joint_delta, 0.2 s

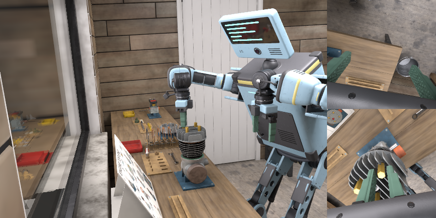R joints 134 39 -98 103 104 -90 -72, 496 -175 279, 0 1 -100, -71 -71 0, 21. L joints 125 51 -78 126 105 -101 57, 389 205 302, 0 -1 -100, 34 94 -1, 110. Torso joints 401. Base. Camera 1253 959 672, -49 -84 -23, -86 51 -6

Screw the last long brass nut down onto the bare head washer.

R500500500500500500499479 B500500500
